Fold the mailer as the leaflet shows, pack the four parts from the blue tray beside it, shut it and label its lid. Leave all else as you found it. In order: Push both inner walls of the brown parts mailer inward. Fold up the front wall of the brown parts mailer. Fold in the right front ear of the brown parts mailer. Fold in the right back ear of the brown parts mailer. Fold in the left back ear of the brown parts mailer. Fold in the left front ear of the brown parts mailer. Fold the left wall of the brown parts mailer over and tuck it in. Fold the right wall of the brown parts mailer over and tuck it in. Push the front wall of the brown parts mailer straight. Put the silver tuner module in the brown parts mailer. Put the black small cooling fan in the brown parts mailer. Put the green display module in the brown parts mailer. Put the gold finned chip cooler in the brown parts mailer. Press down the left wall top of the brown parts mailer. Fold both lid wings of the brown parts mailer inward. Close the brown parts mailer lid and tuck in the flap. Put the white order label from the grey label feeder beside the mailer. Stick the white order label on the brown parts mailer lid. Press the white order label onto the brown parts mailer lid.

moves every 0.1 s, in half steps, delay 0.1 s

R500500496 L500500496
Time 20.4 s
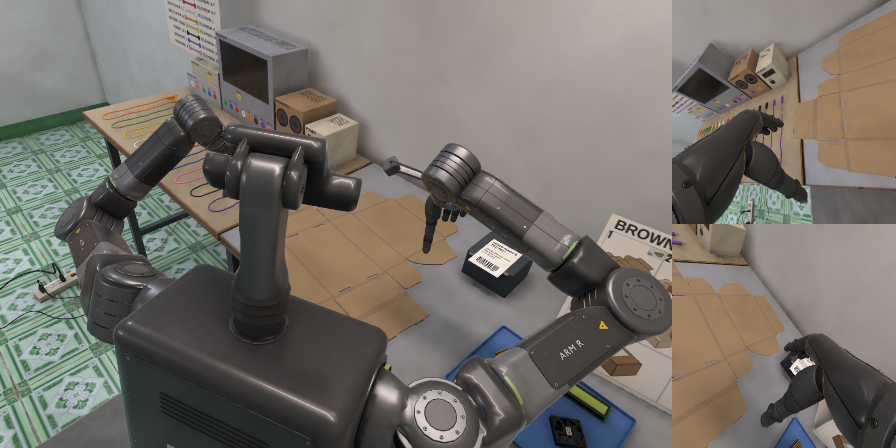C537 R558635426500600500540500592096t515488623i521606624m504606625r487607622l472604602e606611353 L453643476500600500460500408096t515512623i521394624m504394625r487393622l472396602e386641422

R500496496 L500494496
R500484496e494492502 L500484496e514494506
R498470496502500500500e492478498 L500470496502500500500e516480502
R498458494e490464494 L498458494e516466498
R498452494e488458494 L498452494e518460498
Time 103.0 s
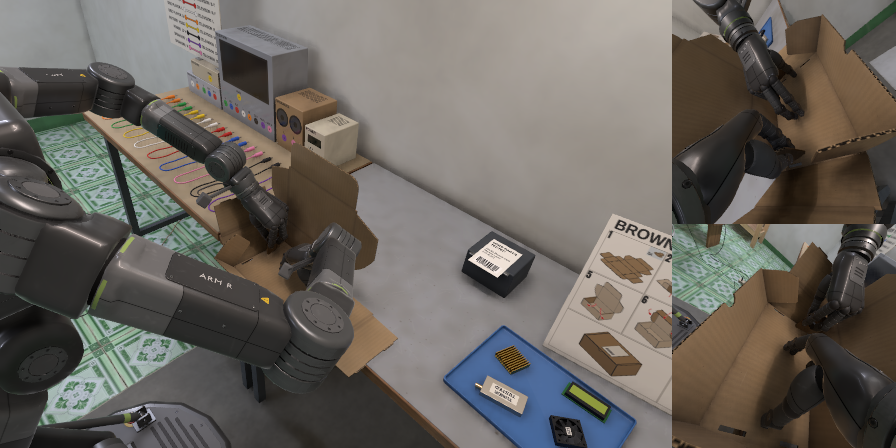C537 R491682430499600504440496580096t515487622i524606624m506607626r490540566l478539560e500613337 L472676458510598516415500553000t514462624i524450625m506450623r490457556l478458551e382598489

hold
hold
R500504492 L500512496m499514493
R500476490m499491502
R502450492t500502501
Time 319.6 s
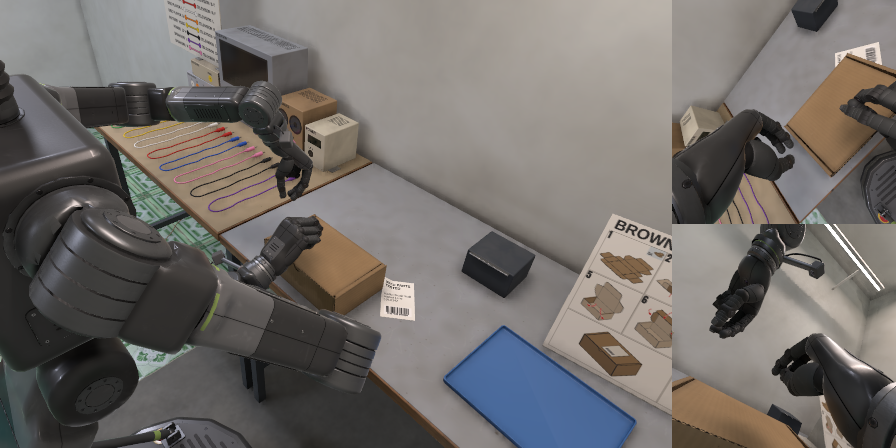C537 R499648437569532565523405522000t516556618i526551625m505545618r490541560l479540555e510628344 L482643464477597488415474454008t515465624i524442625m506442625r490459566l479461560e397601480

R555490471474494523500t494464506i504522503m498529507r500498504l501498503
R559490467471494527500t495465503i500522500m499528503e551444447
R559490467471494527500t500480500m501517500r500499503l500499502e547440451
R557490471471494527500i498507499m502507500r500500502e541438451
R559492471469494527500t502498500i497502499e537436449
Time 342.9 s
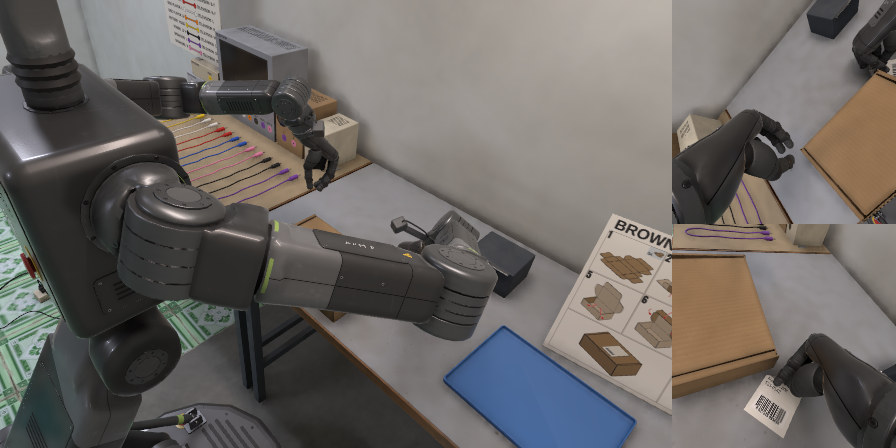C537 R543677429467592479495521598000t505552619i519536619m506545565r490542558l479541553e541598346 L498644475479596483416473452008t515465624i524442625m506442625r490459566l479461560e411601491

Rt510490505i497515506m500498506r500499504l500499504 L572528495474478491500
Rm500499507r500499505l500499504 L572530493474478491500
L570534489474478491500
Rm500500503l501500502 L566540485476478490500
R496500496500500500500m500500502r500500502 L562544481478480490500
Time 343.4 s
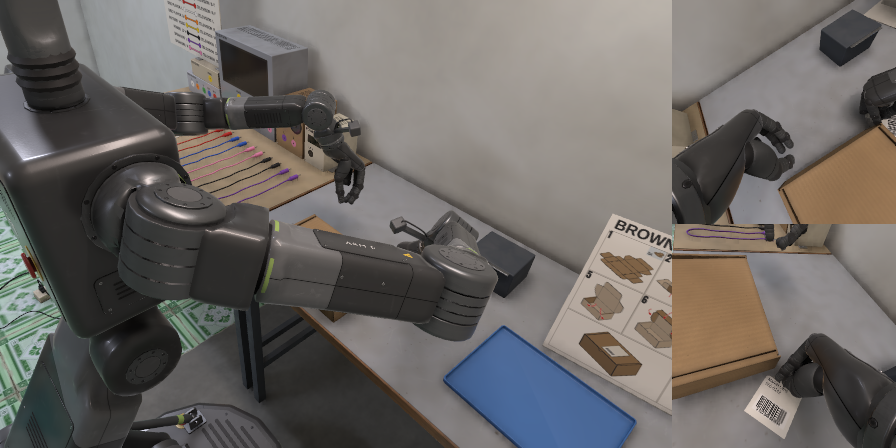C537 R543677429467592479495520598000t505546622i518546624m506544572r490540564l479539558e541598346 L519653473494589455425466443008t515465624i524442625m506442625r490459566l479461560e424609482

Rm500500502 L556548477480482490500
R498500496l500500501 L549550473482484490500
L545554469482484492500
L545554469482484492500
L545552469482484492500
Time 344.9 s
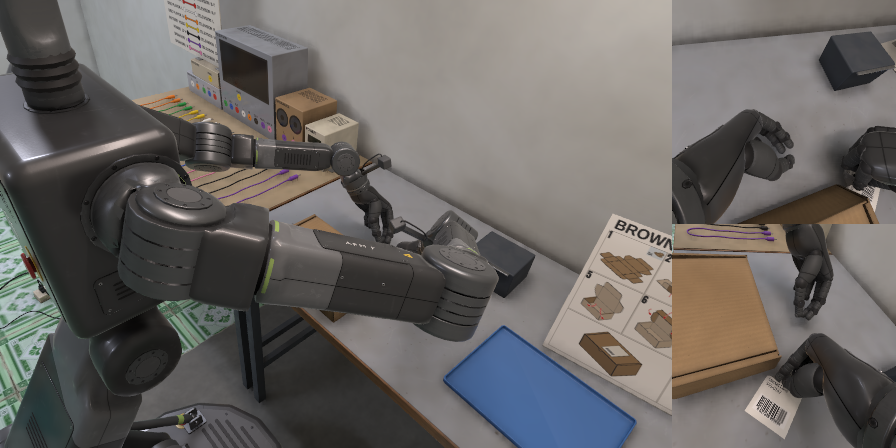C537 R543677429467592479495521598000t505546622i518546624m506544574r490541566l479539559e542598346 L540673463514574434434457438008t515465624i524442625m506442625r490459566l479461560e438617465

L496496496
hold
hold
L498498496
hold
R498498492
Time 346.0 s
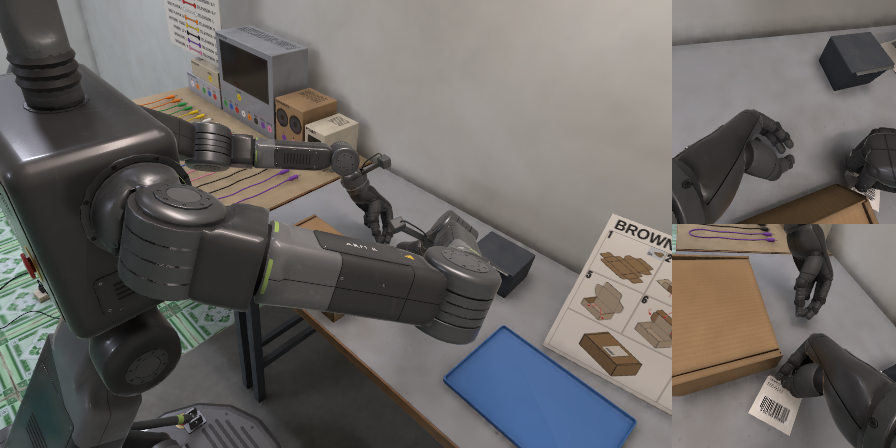C537 R542676428467592479495520598000t505545622i517547624m506544574r490541566l479539559e542597344 L539673463514574434434457438008t515465624i524442625m506442625r490459566l479461560e438617466

R496496492i500503501
R496496492t510504500i500497499m500500499r500500499l500500499
R498496490t510508498i501493497m500500497r500500497l500500498
R498496492t509505499i500496498l500500497
Rt509497502i499505502l500500499
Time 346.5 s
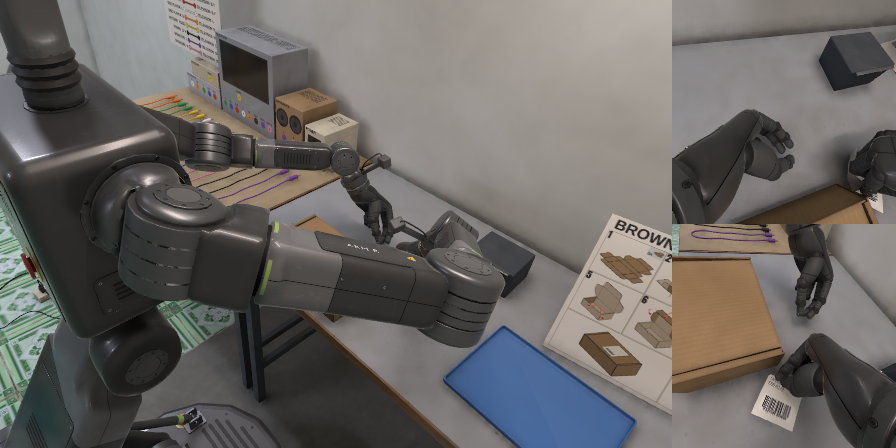C537 R542675427467592479495521598000t507546623i518545623m506544572r490541564l479539558e542596342 L539673463514574434434457438008t515465624i524442625m506442625r490459566l479461560e438617466

Rt511524488i504479488m500500498r500500498l500501498
Rm500500497r500500497l501501498
Rm500500497
R500496496t508491504i498513505m500500497r500500497l500501498
R502492496t508495504i498509505m500499499r499501500l500500499
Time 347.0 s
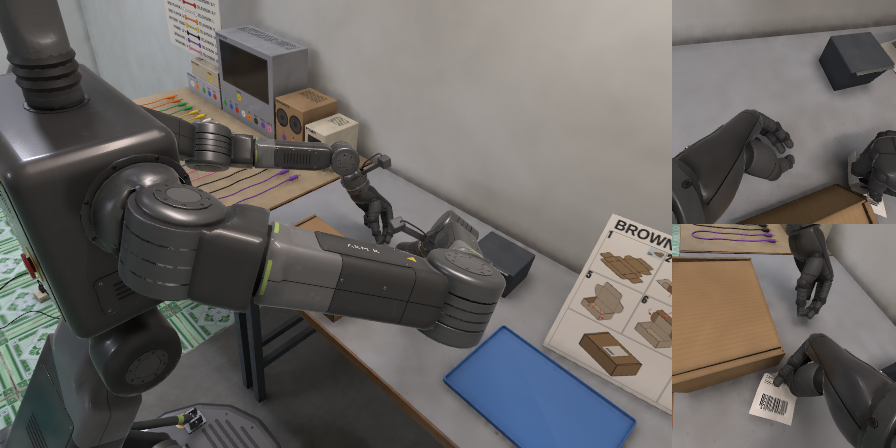C537 R542675427467592479495521598000t508554618i520534618m506545569r490540560l479540555e542596342 L539673463514574434434457438008t515465624i524442625m506442625r490459566l479461560e438617466

R502486494m500499500l500500501e502490512
R502486494t511518492i504483490m500499498r500501500l501500500
R504486494t510514494i502490495m500500497r500501498l500501498
R502488494t509506498i501496498
R502486494t508492504i498512505l500500499
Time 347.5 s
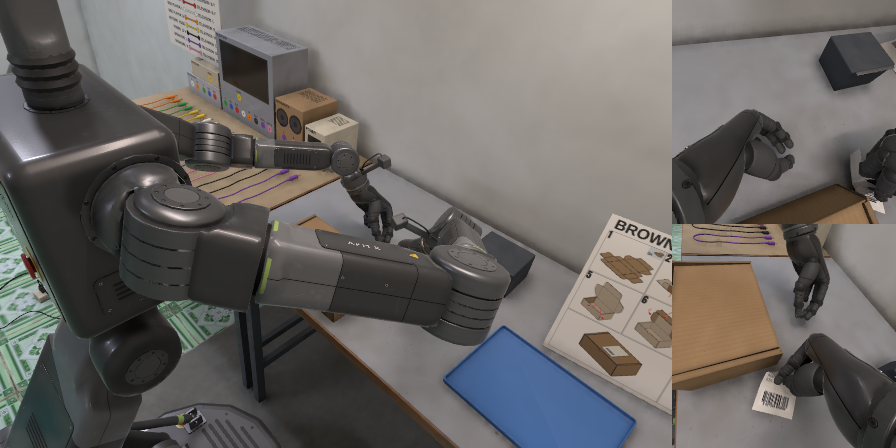C537 R543672426467592479495521598000t507550621i519538621m506545567r490542559l479541553e543594341 L539673463514574434434457438008t515465624i524442625m506442625r490459566l479461560e438617466

R502486494t508502500i500499500m500499502r500500502l500499502
R502486494t508500501i500501501m500499502
R502486494t507495502i498509503m500499503r500499503l501499503
R502486494t508503500i500499500m500500501r500499501l501499501
R502486494t507496502i498510504m500500502r500499501
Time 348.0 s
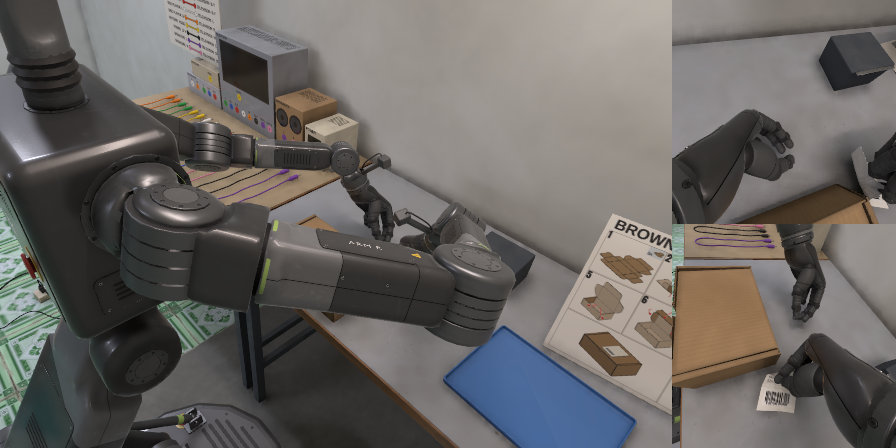C537 R543668425467592479495521598000t508546622i518541622m506543569r490541561l479540556e543592340 L539673463514574434434457438008t515465624i524442625m506442625r490459566l479461560e438617466

R502490496m500500503r500500502l500500502
hold
Rm500500503r500500503l500500503
hold
Rm500500502r500499502
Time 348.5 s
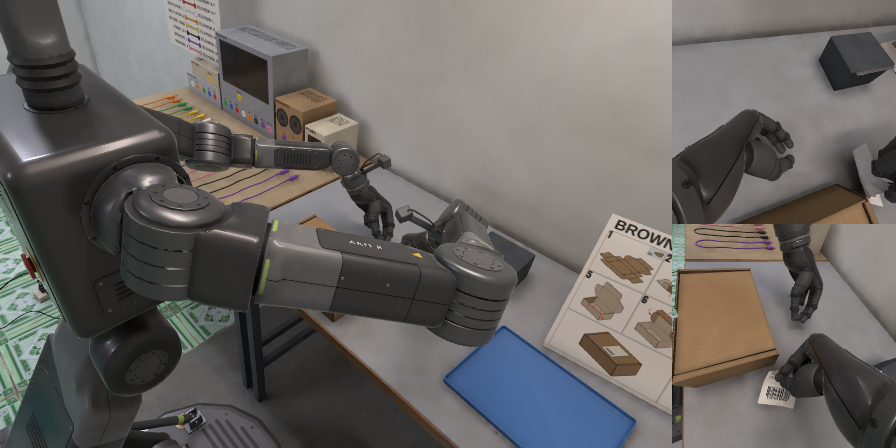C537 R544667425467592479495521598000t509543624i518546624m506543572r490541564l479540558e544592339 L539673463514574434434457438008t515465624i524442625m506442625r490459566l479461560e438617466

R500494494500508498500m500500499r500500499l500500499 L488486502504504500500
R504484492498522494500t504502500i500501500m500500499r499500500l501500500 L470466515512508504500
R506476490498534492500t504504499i500499499m500501500r499500500 L457452527516512506500e471478545
R506472490498538490500t504501500i500502501m500500501r500500501 L451446529518514506500
R506474490498538490500l500500501 L451446529518516506500
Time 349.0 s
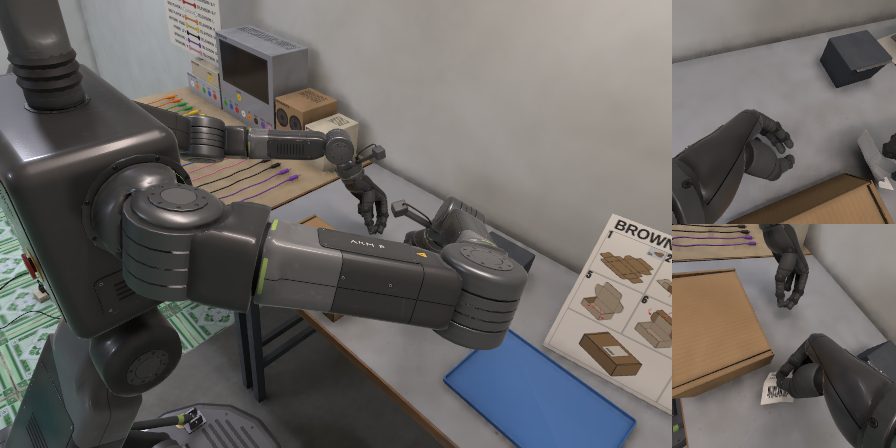C537 R545664424467593483512522597000t511540625i517548625m506544573r490540565l479539559e544588336 L533667467508580440431461439008t515465624i524442625m506442625r490459566l479461560e433616471

R508474490498538492500m500500501e504466492 L453446527518516508500
R508476490498538492500t504506499i500498500e504464500 L453450527516514508500
R506474490498538492500m500500499r500500499l500500499e502472498 L449454525516514506500
R504474490496538492500i500497499m500500498e502474504 L440460523516514506500
R502472492496538492500t504506499i500496499m500500497r500500497l500500497e502476508 L436466517514514506500
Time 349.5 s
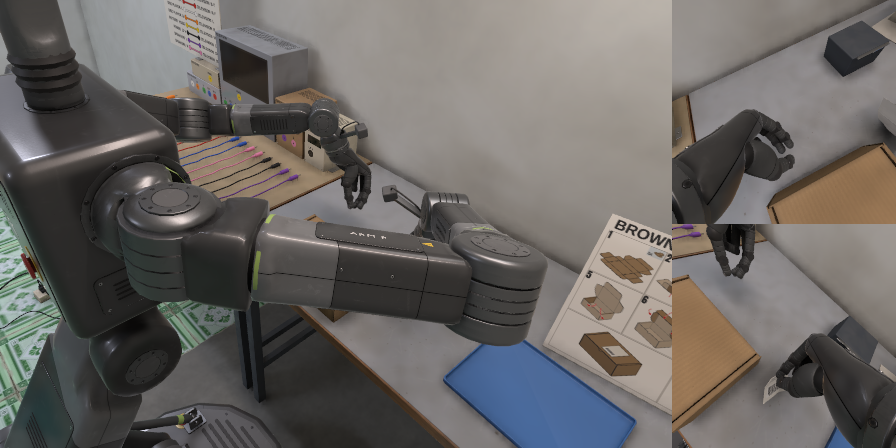C537 R547657423471595492545521587000t511541625i517550625m506544573r490540565l479539559e545579330 L520654475497588453425467442008t515465624i524442625m506442625r490459566l479461560e424610482

R500472492494538492500t504505498m500500497e502480514 L432474513514512506500
R498468492492538494500t504503498i501497499e500484516 L430476511514512506500
R498470490492538496500t504502499i501500500m501500500e502486520 L428484509512510506500
R496468492492538496500t504502499m500500502r500500501l501500501 L428484509512510506500
R494474490490538496500t504502500i500502501r500500502l501500502 L424492508512510506500
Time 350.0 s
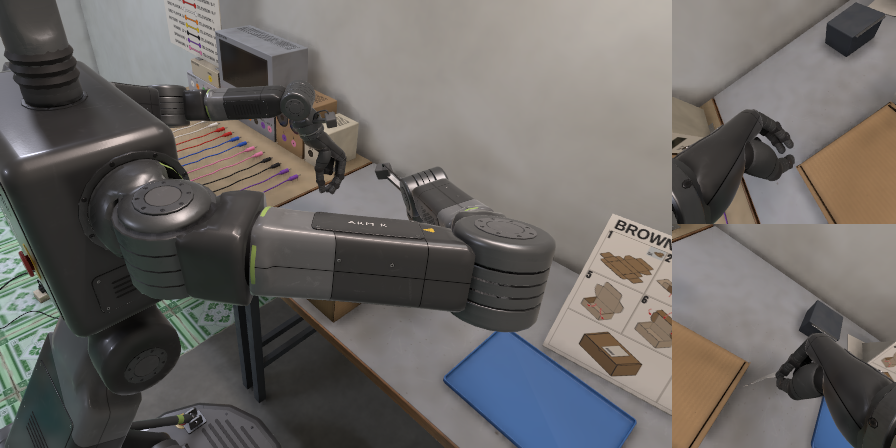C537 R547650421474596495575523563000t511540624i518549625m507544571r490540563l479539557e545573330 L500649480488593466421470446008t515465624i524442625m506442625r490459566l479461560e407607491

R496460494490536494500t503502499m500500502r500500502 L428478509512512504500e442478519
R492466492488536496500t503504499i500499500m500500501l500500501 L426486508512512506500
R488468494490536498500t503505499i500497499m500500499r500500499l500500499 L428486507512510506500
R480468494488538498500m500500497r500501498l500500498 L426488508512510506500
R474464495488536498500r500500497l500500498 L426486508512510506500
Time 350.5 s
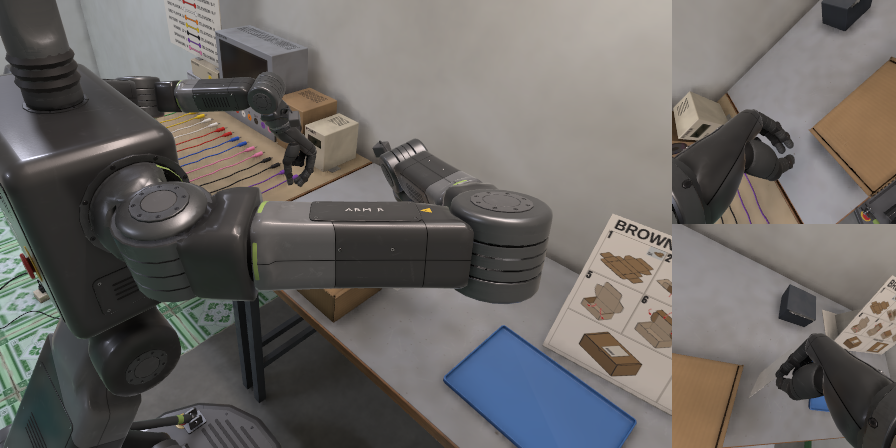C537 R545642420476597495590524536000t512540624i518550625m506544572r490540564l479539558e545569334 L482645483482596477418473450008t515465624i524442625m506442625r490459566l479461560e395603494

R468464497488536500500t502503499i500500499m500500499r500500499 L426486508512510506500
R464466499488534502500t502502499m500500501l500500501 L426486508512510506500
R458470499488532502500t502501499i500501500m500500502r500500502 L444488505510508504500
R454474503488530502500m500500502r500500502l500500502 L472494501
R450484505490526504500t502504499
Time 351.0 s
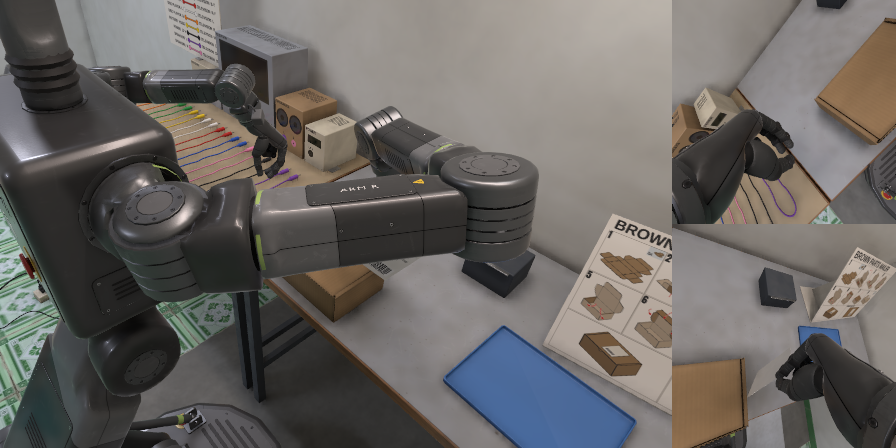C537 R535633420474596493596527504000t512538624i518548625m506544571r490540563l478539557e545564344 L465642486478597488415475454008t515465624i524442625m506442625r490459566l479461560e379599495

R446494509494520504500i500501500l501500500e487492564
R442498511496516504500m500500499r500500499e485492564
R442498513496514502500
R442500513496514502500i500502500 L498498496
R442502513496514504500
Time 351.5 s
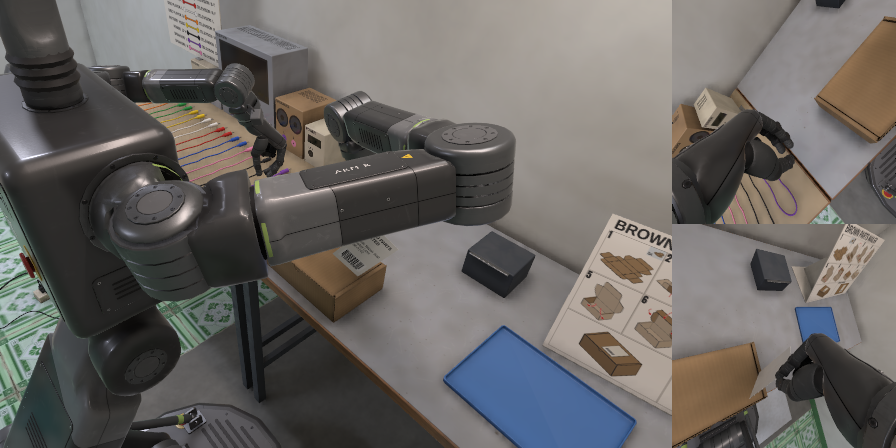C537 R520632424470595493595529485000t512539624i518548625m506544571r490540563l479539558e541562359 L465642486477597488415474454008t515465624i524442625m506442625r490459566l479461560e378598495

R442502511496514504500
R442502511496514504500t502503499
R442500513496514502500m500500501
R442500513496516502500
R454500509496512502500t502504499i500502500
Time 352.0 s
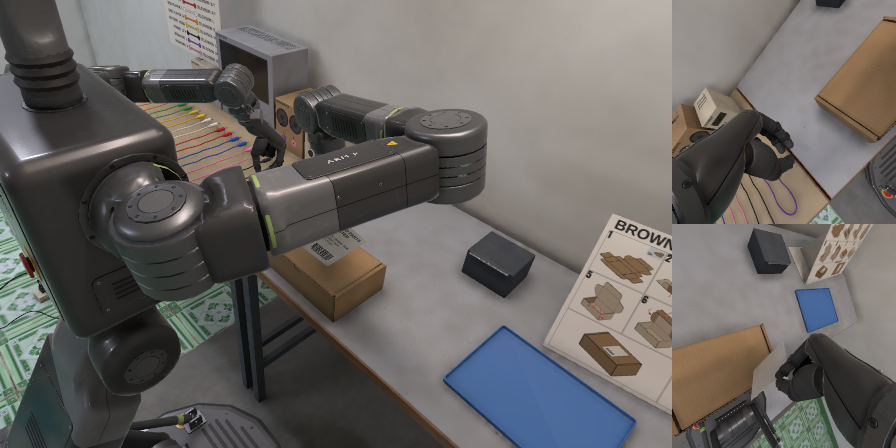C537 R506632428467594493592530473000t512538624i518548625m506544571r490540563l479539558e538563368 L465642486477597488415474454008t515465624i524442625m506442625r490459566l479461560e378598495

R476500502m500500499l500500499
hold
hold
Ri500502500
hold
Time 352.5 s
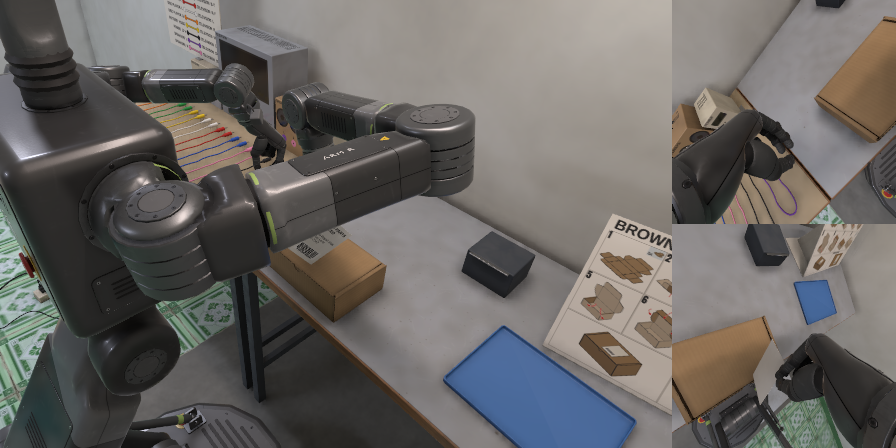C537 R502632429466594493590530469000t512539624i518548625m506544571r490540563l479539557e536564373 L465642486477597488415474454008t515465624i524442625m506442625r490459566l479461560e379598495

Rt502503499
R500500498 L500500498
L500500498
R500500498t502504499r500501499
Rm500500499
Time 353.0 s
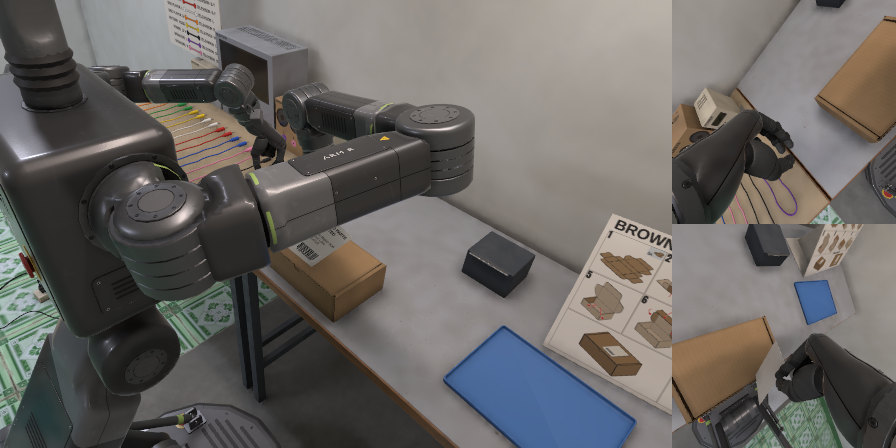C537 R502632429466594493590530469000t512538624i518548625m506544571r490540563l479539557e536564373 L465643486477597488415474454008t515465624i524442625m506442625r490459566l479461560e378598495

Ri501502500l500500499
Rm500500499
hold
Rt502503499i500502500
hold
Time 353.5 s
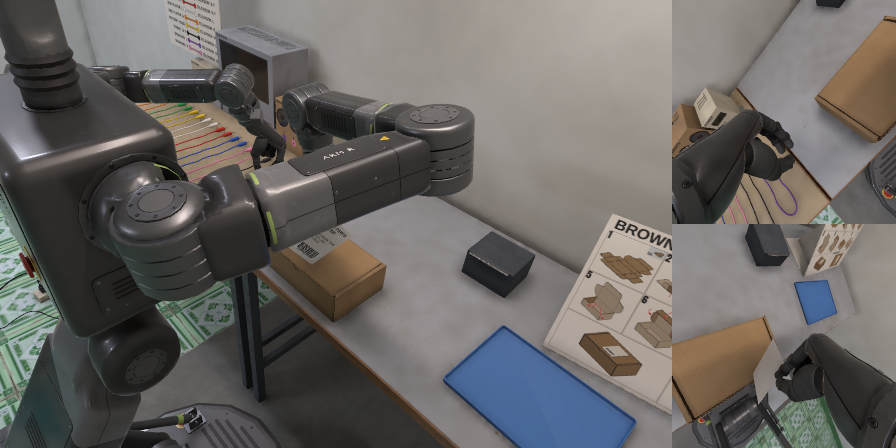C537 R502632429466594493590530469000t512539624i519548625m506544570r490541562l479539556e536564373 L465643486477597488415474454008t515465624i524442625m506442625r490459566l479461560e378598495

hold
Ri500502500r500500499
Ri500502500m500500499l500501499
Ri500502500
Ri500502500
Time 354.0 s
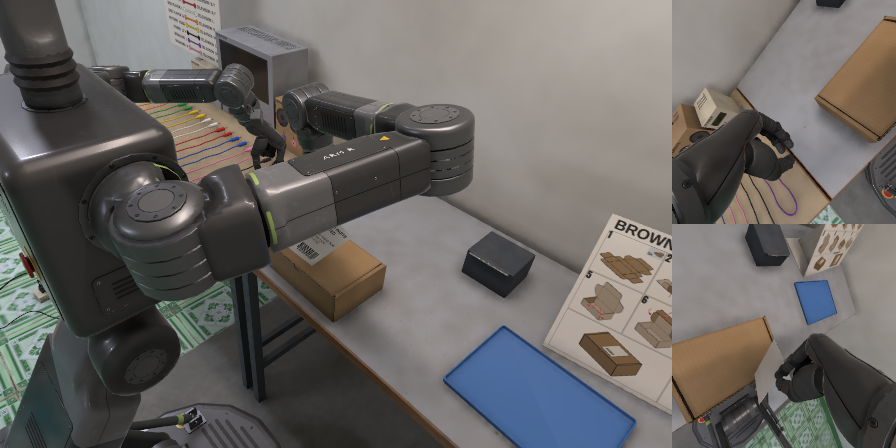C537 R502632429466594493590530469000t512539624i519548625m506544569r490541561l478540555e536564373 L465643486477597488415474454008t515465624i524442625m506442625r490459566l479461560e378598495

Ri500502500
Ri500502500
hold
hold
Rm500500499
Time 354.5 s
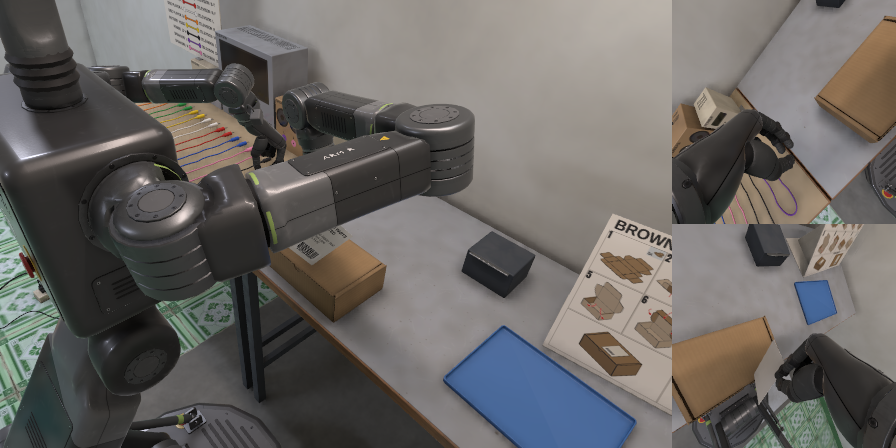C537 R502632429466594493590530469000t512539624i519548625m506544569r490541561l478540555e536564373 L465643486477597488415474454008t515465624i524442625m506442625r490459566l479461560e378598495

Rt501503498
hold
R502500496
R504500492502506500500i500503500
R508502486502510500500i500503500
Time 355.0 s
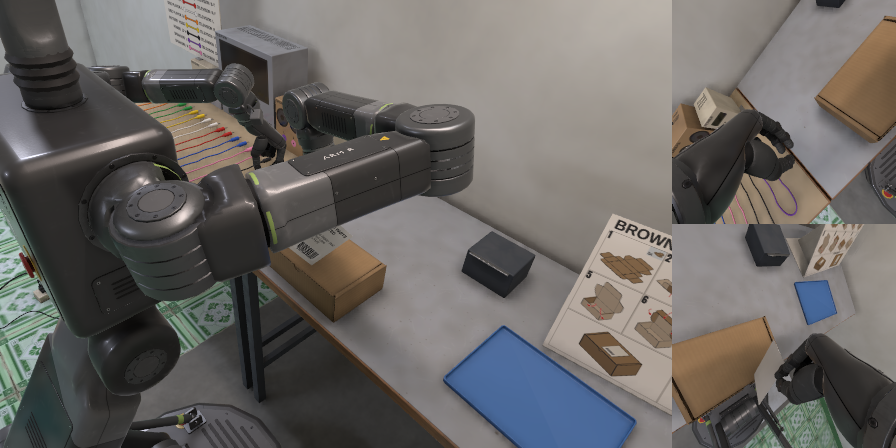C537 R502632429466594493590530469000t512538623i519548625m506544568r490541561l478540555e536564373 L465643486477597488415474454008t515465624i524442625m506442625r490459566l479461560e378598495

R508504482500512500500i500503500
R510504482500512502500i500503500
R508504484500512500500i500503500
R508504488500510500500i500503500e498500504
R504508494i500503500e494500512
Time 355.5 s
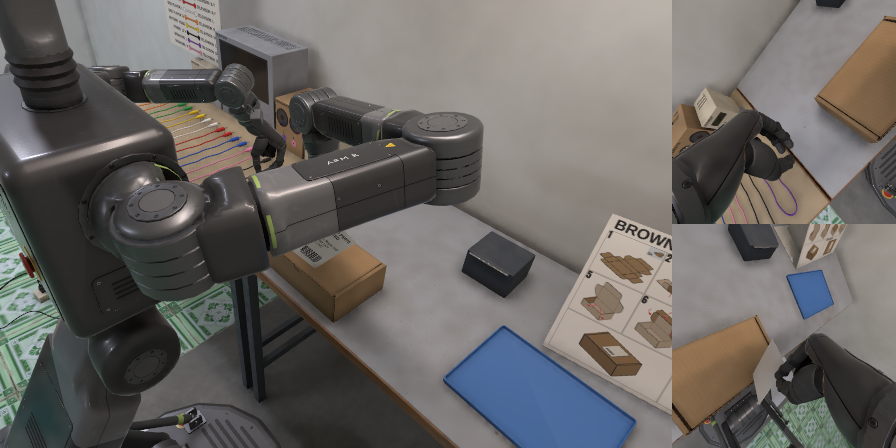C537 R504633426465594497586531460000t512538623i519548625m506544568r490541561l478540555e538565370 L465643486477597488415474454008t515465624i524442625m506442625r490459566l479461560e378598495

R502508500i500503500
R500510506498500500500i500503500
R500508510i500503500
R500508512498500500500i500503500
R500506512498500500500i500503500
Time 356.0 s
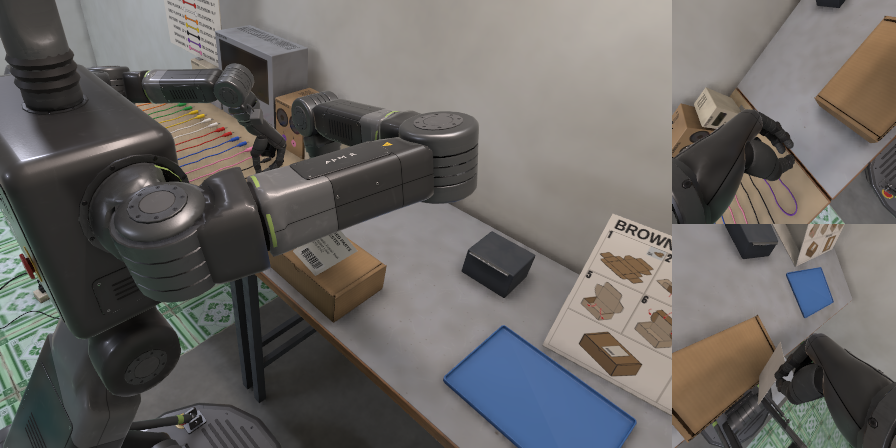C537 R504635428465594497586530458000t512538623i519548625m506544568r490541561l478540555e537565371 L465643486477597488415474454008t515465624i524442625m506442625r490459566l479461560e378599496

R500508514496500500500i500503500
R500510514496500500500i500503500
R500510516496500500500i500503500
R500512516496500500500i500503500
R500512516494500500500i500503500
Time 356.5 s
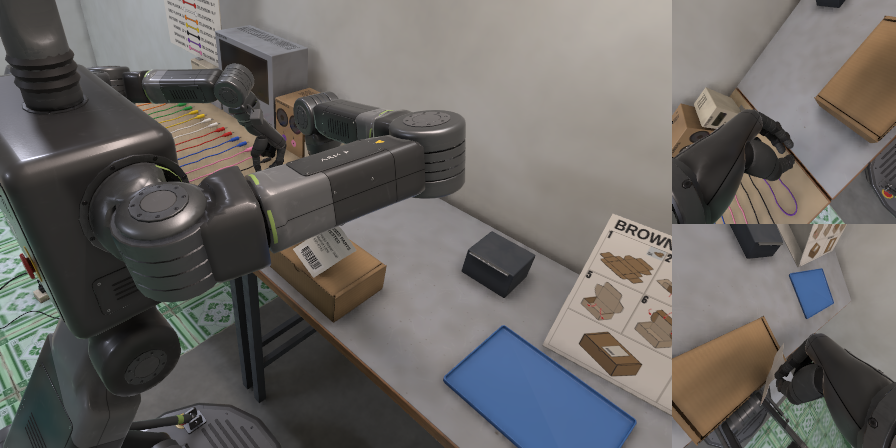C537 R505638433465593493585529457000t512538623i519548625m506544568r490541561l478540555e534567377 L465643486477597488415474454008t515465624i524442625m506442625r490459566l479461560e378599496

R500512514494500500500i500503500
R498512514494500500500i500503500
R498512514496500500500i500503500
R500508508i500503500
R500502500500500498500i500503500
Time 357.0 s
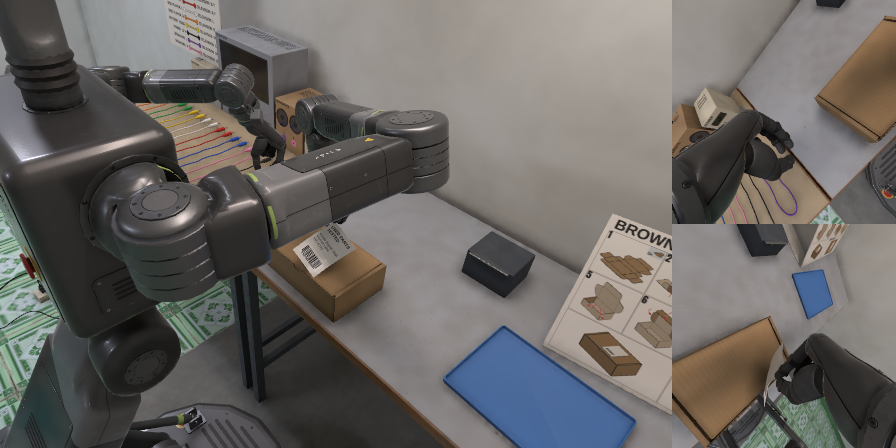C537 R504641437465593488585527456000t512538623i519548625m506544568r490541561l478540555e531569382 L465643486477597488415474454008t515465624i524442625m506442625r490459566l479461560e379599496

Ri500503500
R500498496500500500500i500503500
Ri500503500
Ri500503500
R500500496i500503500
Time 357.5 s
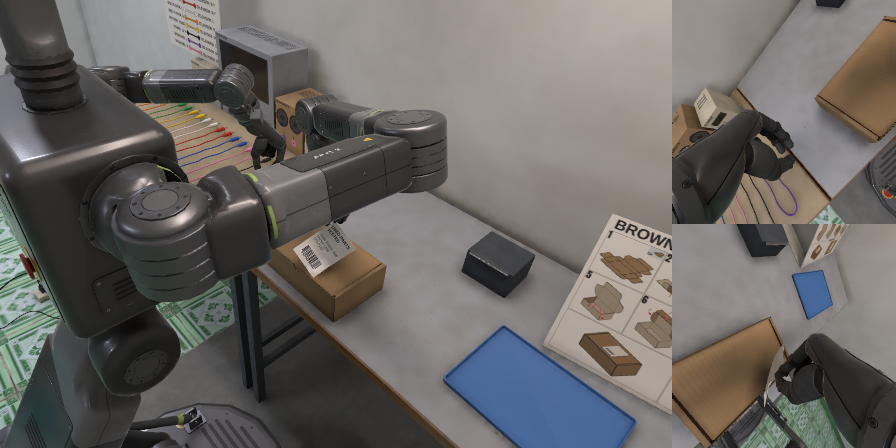C537 R504641437465593488586526455000t512538623i519548625m506544568r490541561l478540555e531569383 L465643486477597488415474454008t515465624i524442625m506442625r490459566l479461560e379599496

Ri500503500
R502504502i500503500
R502508510498500500500i500503500
R502510516496500500500i500503500
R502510518496500500500i500503500
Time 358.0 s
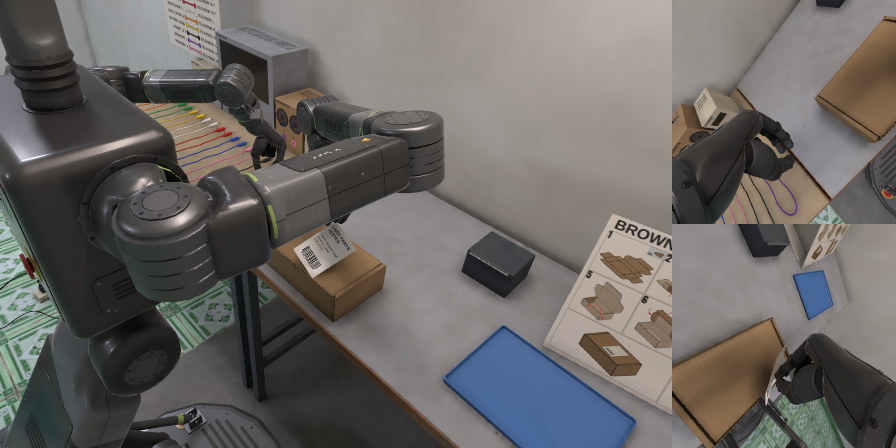C537 R505643439465593487585526455000t512538623i519548625m506544568r490541561l478540555e529571385 L465643486477597488415474454008t515465624i524442625m506442625r490459566l479461560e379599496

R504512516496500500500i500503500
R502514516496500500500i500503500
R502514516496500498500i500503500
R500516516496500498500i500503500
R500516514496500500500i500503500
